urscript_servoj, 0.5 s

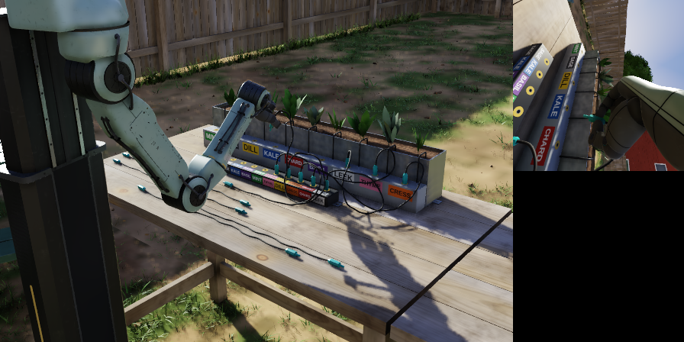R joints -80 25 106 26 -71 -74, 114 696 193, 28 69 -67, -84 52 18, 0, tips 23 40 128, 25 66 131, 8 54 76, -14 52 68. Torso joints 640. Base. Camera 981 -863 760, -48 79 -38, 86 51 -3
servoj([-1.4037, 0.4435, 1.8431, 0.4574, -1.2393, -1.2978])
rq_move(254)
set_thumb([0.023, 0.040, 0.128])
set_index([0.025, 0.066, 0.131])
set_middle([0.008, 0.054, 0.076])
set_ring([-0.014, 0.052, 0.068])
set_torso([0.640])
set_base([0.000, 0.000, 0.0000])

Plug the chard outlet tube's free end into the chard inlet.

servoj([-1.3110, 0.5077, 1.5696, 0.6616, -1.0498, -1.8029])
rq_move(255)
set_thumb([0.026, 0.062, 0.117])
set_index([0.029, 0.047, 0.118])
